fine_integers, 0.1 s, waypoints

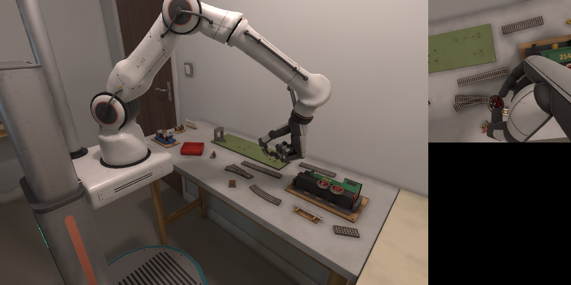R 441 -339 986, -33 68 -65, 65 -34 -68, 16, tips 24 39 155, 25 90 157, 9 64 90, -14 61 80, -31 60 73. Camera -232 -722 1376, 65 63 -42, 69 -72 -2
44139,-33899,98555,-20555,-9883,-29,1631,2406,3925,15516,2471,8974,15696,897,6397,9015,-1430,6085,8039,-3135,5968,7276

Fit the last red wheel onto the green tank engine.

44635,-35370,98384,-19943,-12686,-265,79,2505,5221,15019,2695,7775,15104,897,6310,9083,-1449,6114,8019,-3039,5907,7307
